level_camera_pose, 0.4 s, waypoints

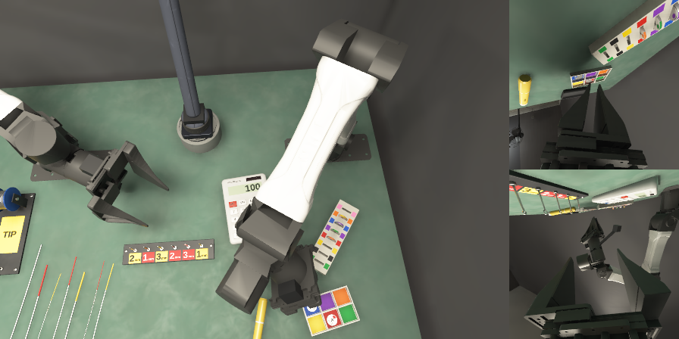R -203 589 174, 90 18 -39, 39 6 92, 75. L 92 640 50, 50 76 -41, 86 -43 26, 13. Camera 701, -2 92 38, 100 2 0
R449647294590518461539506592075 L523660263550576459586457526013

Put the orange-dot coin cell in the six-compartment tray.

L530659274549581467576479561013
